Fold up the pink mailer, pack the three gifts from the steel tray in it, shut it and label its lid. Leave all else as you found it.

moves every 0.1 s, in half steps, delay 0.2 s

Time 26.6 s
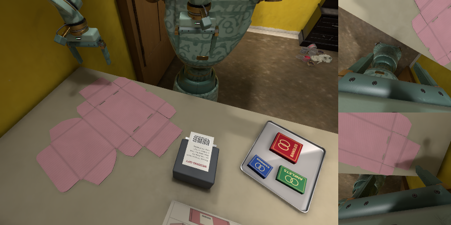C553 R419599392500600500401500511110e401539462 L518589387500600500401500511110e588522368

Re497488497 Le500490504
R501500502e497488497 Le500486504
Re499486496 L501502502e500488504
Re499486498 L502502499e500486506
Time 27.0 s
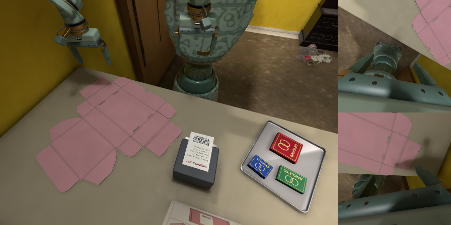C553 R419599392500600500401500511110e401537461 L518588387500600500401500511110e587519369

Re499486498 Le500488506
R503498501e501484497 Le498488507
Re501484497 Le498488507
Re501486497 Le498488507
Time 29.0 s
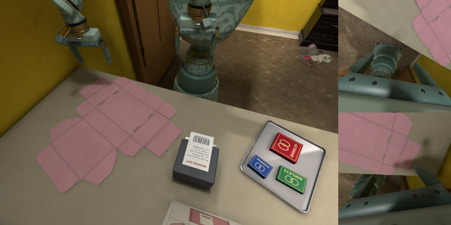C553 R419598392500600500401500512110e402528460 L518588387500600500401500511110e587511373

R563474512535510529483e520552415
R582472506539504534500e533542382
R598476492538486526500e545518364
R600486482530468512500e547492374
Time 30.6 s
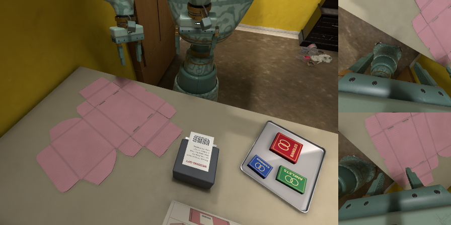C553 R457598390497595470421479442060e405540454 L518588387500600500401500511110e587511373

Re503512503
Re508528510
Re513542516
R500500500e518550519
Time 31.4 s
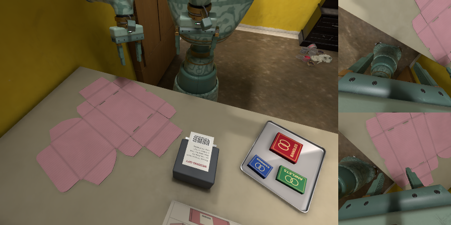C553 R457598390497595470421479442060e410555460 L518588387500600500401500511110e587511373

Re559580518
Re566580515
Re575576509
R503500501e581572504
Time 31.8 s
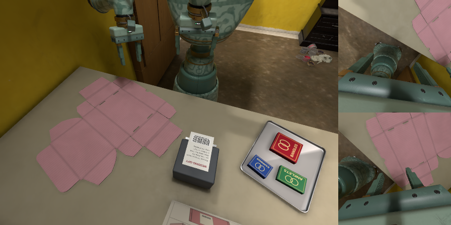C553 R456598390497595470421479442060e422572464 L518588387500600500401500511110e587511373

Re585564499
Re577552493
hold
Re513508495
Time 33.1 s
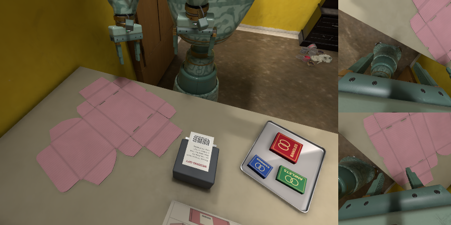C553 R453599393495595470418479446060e442587468 L514588386500600500401500516110e580511367

B518504435
B520505429
B522505425
B522505426
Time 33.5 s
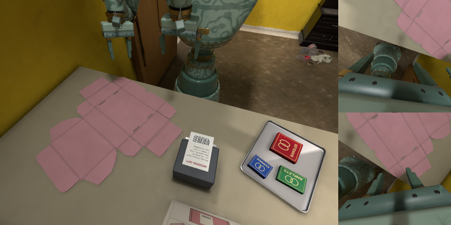C553 R441599402490595471410479462060e444587479 L500588385500600500406500534110e560511354

B521505426
B519504432
B518504438
B515504447
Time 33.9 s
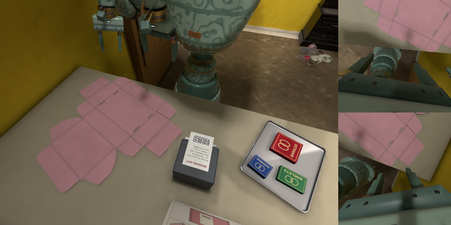C553 R429599417483595474404479483060e449587491 L482588386500600500416500554110e535511343

B512503456
B509502467
B506502480
B503501492
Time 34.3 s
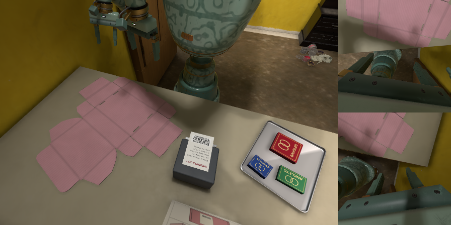C553 R423599428480595477402479498060e454587498 L471588390500600500426500567110e518511339

hold
hold
hold
hold
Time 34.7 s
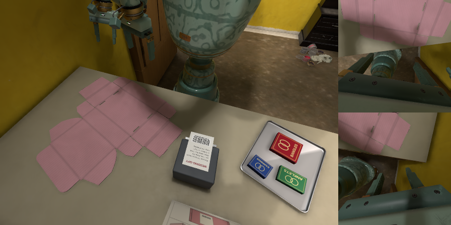C553 R422599430479595478402479501060e454587498 L469588391500600500427500568110e516511339

hold
R506508489502496499500e491496499 L490510487500512504470
R515518477504492499500e482492498 L477524470497528510500
R526528462504488500500e479494491 L463540450495548515500
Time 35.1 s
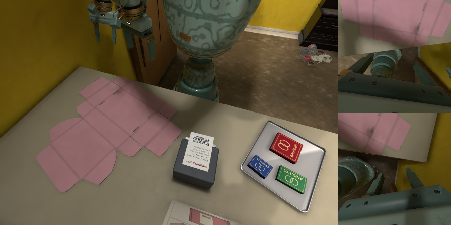C553 R422599429480595478402479499060e453587498 L468589390498600500430499571108e516513338

R538538449504482500500e494506474 L449554432493566520500
R556546441503476503500 L441566420491580525500
R574546436501470508500 L433572412489588528500
R585540443497466514500 L436572414489588528500
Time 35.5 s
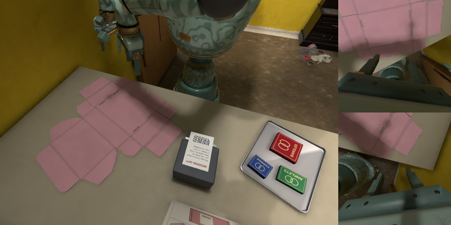C553 R430608419482596479403479486060e453588493 L457600376484599500470496595080e522528333

R589534452493464516500 L437568417489586528500
R586526462490460517500 L439564423489580526500
R579516471485458517500 L444560430490570523500
R567508480481454516500 L453550441493558520500
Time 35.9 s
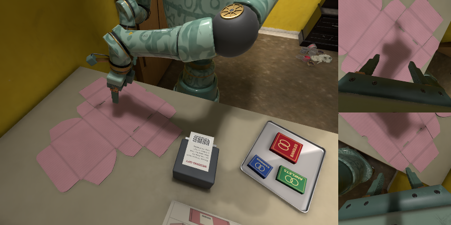C553 R449616408477593470414467461060e459591491 L443616358468594509534503594080e528544333

R556500489480448514500 L463538456496546517500
R537496496485458510500 L478522472497528510500
R517498500 L491508488498510505500
L497500499499502503500
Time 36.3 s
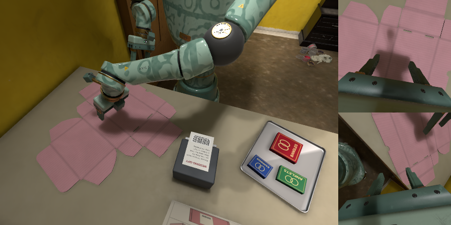C553 R461617405481585452435452441060e453587498 L435625348463591518563511577080e525552339

R501498502
hold
R498500501498500501500 L498512501
R500500500 L496534501501496502500
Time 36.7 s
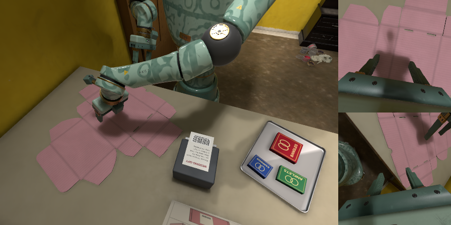C553 R462617405482585451436451440060e453586499 L435625348462591518564512576080e525552339

L497542503
L501536502
L502524499
L501518502
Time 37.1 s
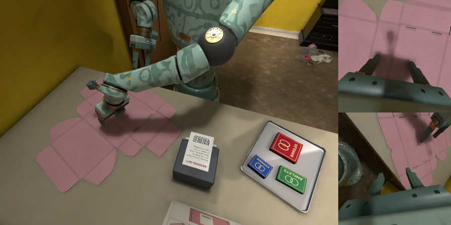C553 R461617405481585450437451440060e453586500 L435632348461590517562512577080e524556344

L502514510e497500503
L506514521
L509514539
L513514555
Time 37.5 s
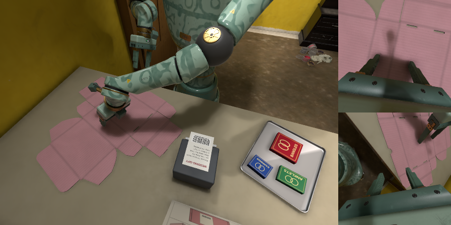C553 R462617405481585450437451440060e453586500 L435633349461590518562512577079e523556344

R503510501500498500500 L515514561
R506528500499496498500 L514516557
R504538499 L511516549
R502540499 L510516541
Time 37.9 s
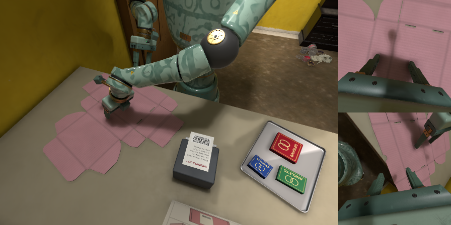C553 R462620405482585450437451440060e452586500 L438633360461590518562512577079e526556342

R501528502 L507516528
R499512503
R498502501
hold
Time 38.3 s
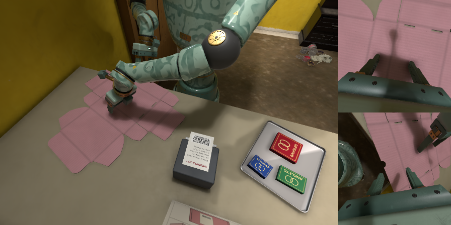C553 R463626405483585449437451439060e452585501 L439633365461590518563511577079e527556341

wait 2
R493520505500498500500 L503520507508498493500
R488540507500496500500 L504524511516496485500
R482542492 L504522509511496489500
R478532476
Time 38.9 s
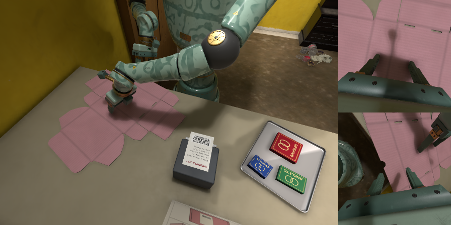C553 R462629405483585449438451439060e451584502 L439634365465591523562505578079e525557343

R482510475 L502516506500498500500
R484488481
R484474482502500499500
R485468484505500496500
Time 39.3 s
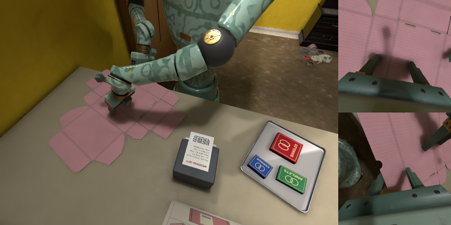C553 R458634402484585450438452438061e450585499 L439634365468591525562500579080e524557344

R487464484508498493500
R486460480512498491500
R484462476516496487500
R480464471521494483500
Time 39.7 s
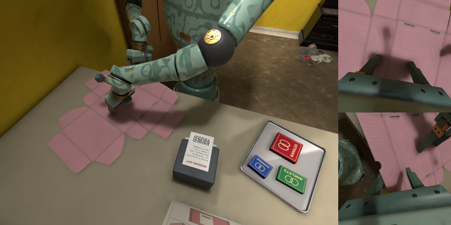C553 R456628400489589455438458434061e446585493 L439634365467591525561500579079e524557344

R475470463526494479500
R470478458529492476486 L502516506
R471488460529492476500
R473500465526494479491
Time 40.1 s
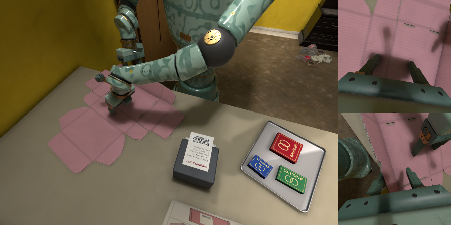C553 R452622393504596471436480425060e439583476 L439634365467591525561500579079e524557344

R475506469515496488500
R475512469
R479516474
R483520479
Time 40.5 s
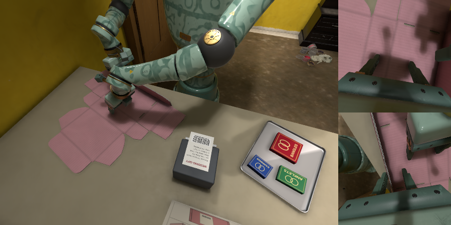C553 R447622386517598487438500421040e436580464 L439634365467591525561500579079e524557344

R487520484
R489520489500500500497
R492522490
R489524489
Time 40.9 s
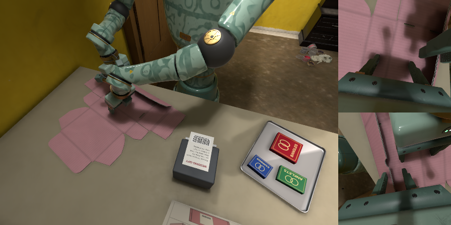C553 R444626382517598487438500421040e437580460 L439634365467591525561500579079e524557344

R492526490
R493528492
R493528492
R493528494
